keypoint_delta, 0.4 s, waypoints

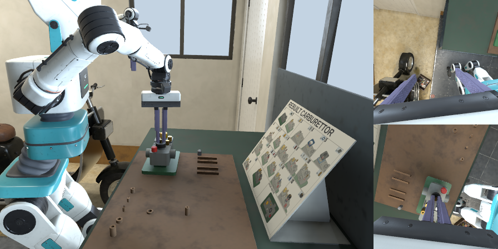R -83 329 894, 0 100 0, -99 0 -13, 9. L -279 137 1450, 0 100 0, 22 0 -98, 128. Base. Camera 455, 1 29 96, 100 -2 0

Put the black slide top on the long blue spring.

R501500501515500501486500497 L500500500 B500500500
